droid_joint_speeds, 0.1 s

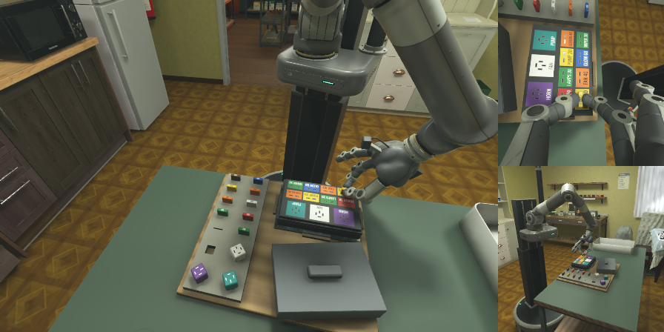R joints -16 56 47 111 -87 88 -125, 379 263 89, 8 -50 -86, -95 -31 9, 2, tips 0 -14 175, 30 94 177, 0 11 177, -30 94 177. Torso joints 838. Base. Camera 898 282 580, -61 -41 -68, -54 84 -1

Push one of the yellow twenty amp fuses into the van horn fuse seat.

[-0.05, 0.09, -0.06, -0.05, -0.04, -0.04, 0.04, 1.00, 0.000, 0.000, 0.000, 0.000, 0.000, 0.000, 0.000, 0.000, 0.000, 0.000, 0.000, 0.000, -0.001, 0.000, 0.000, 0.00]
